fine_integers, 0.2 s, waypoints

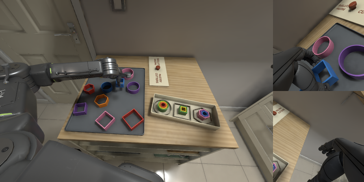R 466 -293 321, 0 0 -100, 100 0 0, 81, tips 13 -10 103, 18 89 104, 3 90 105, -11 90 102, -24 88 86. L 521 259 67, 0 0 -100, -95 -30 0, 41, tips 12 -12 104, 20 -66 105, 5 -66 105, -8 -34 51, -18 -33 46. Base. Head 18 51. Camera 125 25 530, 60 20 -77, 32 -95 0
46611,-29331,32106,-22193,-22203,25,8060,1253,-1035,10329,1775,8898,10427,330,8962,10528,-1055,8990,10218,-2367,8784,8577,52147,25854,6743,-25290,18609,-28,4139,1218,-1241,10426,1950,-6635,10489,525,-6646,10488,-832,-3371,5065,-1766,-3268,4582,0,0,0,3211,8830

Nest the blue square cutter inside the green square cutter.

46635,-29369,32089,-22196,-22205,9,8060,1252,-1034,10330,1776,8898,10428,330,8961,10529,-1056,8989,10218,-2368,8783,8577,51321,19434,8879,-22172,22247,-21,2640,1317,-2645,10224,1883,-5888,10396,510,-5882,10308,-832,-3371,4865,-1766,-3368,4382,-11,-7,0,3207,8829
